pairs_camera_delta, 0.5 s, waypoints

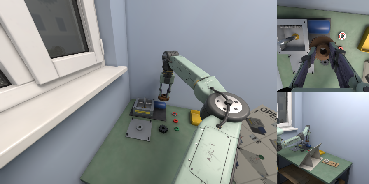R 180 13 662, 0 86 51, 98 11 -18, 33. Base. Camera 535, 0 -86 -51

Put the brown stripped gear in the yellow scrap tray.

position x=+186 y=+65 z=-22 rotation rx=-0.1 ry=+0.1 rz=-0.1 grip=-33 | base forward=+0 left=+0 turn_left=+0.0
